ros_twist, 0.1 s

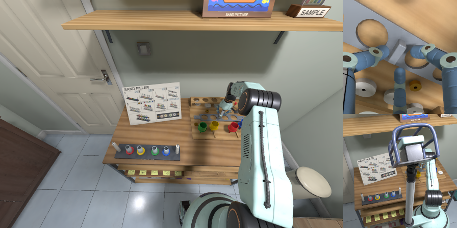R 634 -190 64, 0 1 -100, 1 100 1, 34, tips 0 -25 147, 21 13 147, -22 13 147. Base. Head 0 50. Camera 45 210 768, 64 0 -76, 0 -100 0

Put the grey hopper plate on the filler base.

twist: {linear: {x: 0.030, y: 0.013, z: -0.070}, angular: {x: 0.00, y: -0.04, z: -0.04}}
gripper: {position: 0.034}
thumb: {thumb_x: 0.000, thumb_y: 0.000, thumb_z: 0.000}
index: {index_x: 0.000, index_y: 0.000, index_z: 0.000}
middle: {middle_x: 0.000, middle_y: 0.000, middle_z: 0.000}
cmd_vel: {linear: {x: 0.000, y: 0.000}, angular: {z: 0.00}}
head: {pan: 0.00, tilt: 0.00}
